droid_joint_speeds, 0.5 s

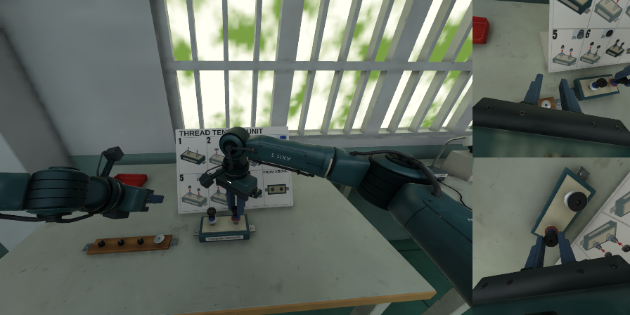R joints 92 12 -86 81 -89 95 112, 483 -6 94, 0 0 -100, 68 74 0, 25. L joints -33 122 30 134 -126 39 74, 470 220 148, 71 -20 -68, -28 -96 0, 32. Torso joints 342. Base. Camera 120 -1 449, 89 -1 -46, -1 -100 0

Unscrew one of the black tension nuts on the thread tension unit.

[-0.01, 0.00, 0.01, -0.01, -0.01, 0.01, -2.09, 0.85, 0.00, 0.00, 0.00, 0.00, 0.00, 0.00, 0.00, 0.71, 0.000, 0.000, 0.000, 0.000]
